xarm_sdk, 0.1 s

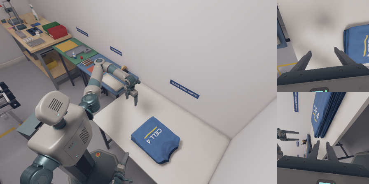R 366 120 89, -8 92 -39, 4 -39 -92, 28. L 237 542 212, 0 0 -100, 91 -42 0, 101. Base. Camera 586 -242 1276, -23 63 -74, 94 34 0
right.set_servo_cartesian([366.0, 119.9, 89.1, -113.1, -0.4, 5.3])
right.set_gripper_position(188)
left.set_servo_cartesian([236.8, 541.8, 211.9, 179.9, 0.0, 65.2])
left.set_gripper_position(672)
base.move(0.0, 0.0, 0.0)

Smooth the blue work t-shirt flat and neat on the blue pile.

right.set_servo_cartesian([363.3, 114.1, 104.2, -113.1, -0.4, 5.3])
right.set_gripper_position(434)
left.set_servo_cartesian([237.0, 542.0, 211.9, 179.9, 0.0, 65.2])
base.move(0.1, 0.0, 0.0)
